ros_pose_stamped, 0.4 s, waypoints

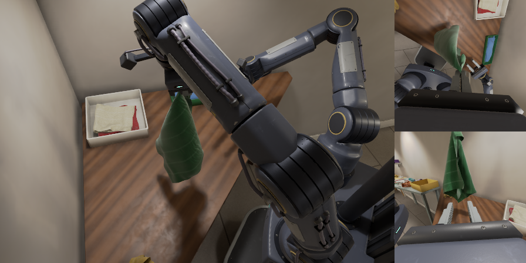R 460 -63 225, 15 98 -13, 99 -15 5, 34. L 469 109 442, -1 -34 -94, 55 -79 28, 2. Base. Camera 225 520 889, 28 -55 -78, -87 -50 4
right_pose: {position: {x: 0.4604, y: -0.0629, z: 0.2246}, orientation: {x: -0.559, y: -0.505, z: -0.512, w: 0.414}}
right_gripper: {position: 0.0342}
left_pose: {position: {x: 0.4686, y: 0.1089, z: 0.4416}, orientation: {x: 0.943, y: 0.284, z: -0.056, w: 0.163}}
left_gripper: {position: 0.0022}
base: {forward: 0.0000, left: 0.0000, turn_left: 0.000}

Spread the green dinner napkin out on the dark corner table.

right_pose: {position: {x: 0.4640, y: -0.0441, z: 0.2293}, orientation: {x: -0.538, y: -0.463, z: -0.535, w: 0.460}}
left_pose: {position: {x: 0.4687, y: 0.1083, z: 0.4416}, orientation: {x: 0.959, y: 0.225, z: -0.067, w: 0.159}}
left_gripper: {position: 0.0035}
